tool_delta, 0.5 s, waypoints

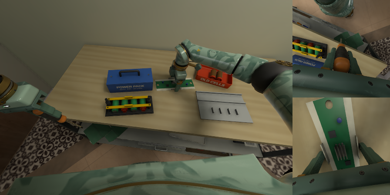R 166 508 427, 0 100 0, 7 0 -100, 93. L -306 337 151, 20 98 1, -98 20 -1, 29. Base. Camera 522, 0 84 54, 100 0 0

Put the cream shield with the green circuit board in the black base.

R500500499500500500491 L500500500500500500471 B500500500
